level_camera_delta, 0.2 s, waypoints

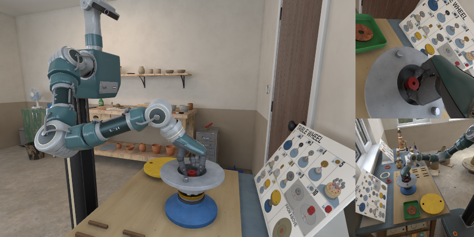R 46 262 522, -1 100 0, 98 1 19, 12, tips 15 27 124, 15 66 125, 7 43 71, -10 40 63, -21 39 57. Base. Camera 400, 0 17 99, 100 -1 0

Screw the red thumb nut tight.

R500500501499535500488t506539481i507464481m500500498r500500498l500501499 B500500500
